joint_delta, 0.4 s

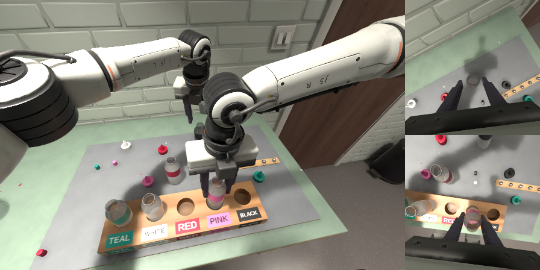R joints 114 29 -107 123 -75 75 -91, 334 -83 115, 0 0 -100, 0 -100 0, 46. L joints 100 -10 -99 45 -83 78 -145, 593 -85 136, 21 -8 -97, -34 -94 0, 59. Torso joints 334. Base. Camera 151 -15 490, 71 -13 -69, -18 -98 0

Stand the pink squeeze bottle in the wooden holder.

R469493475505453475516497 L455502477510476456513500 B500500500
